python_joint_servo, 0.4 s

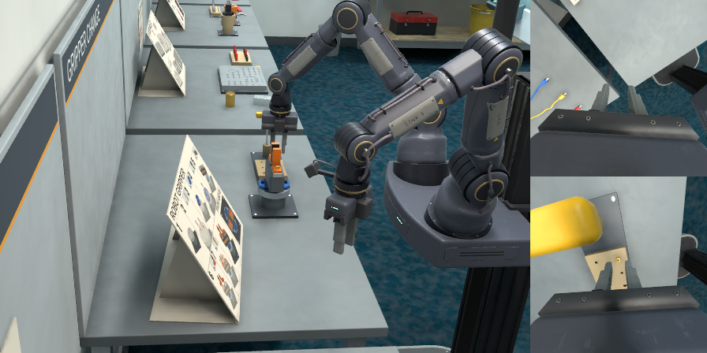R joints 3 38 -35 96 6 42 63, 438 -419 68, 0 1 -100, -99 14 1, 22. L joints 7 14 -14 100 -17 60 -55, 410 380 205, 0 -1 -100, -68 -74 1, 32. Torso joints 579. Base. Camera 734 1535 921, -12 -89 -43, -99 11 5
right.servo_j([0.056, 0.659, -0.618, 1.675, 0.102, 0.725, 1.107])
right.gripper.move(0.022)
left.servo_j([0.130, 0.251, -0.240, 1.741, -0.301, 1.053, -0.967])
left.gripper.move(0.032)
torso.move(0.579)
base.move(0.000, 0.000, 0.000)

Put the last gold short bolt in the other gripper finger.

right.servo_j([0.077, 0.681, -0.607, 1.675, 0.112, 0.696, 1.093])
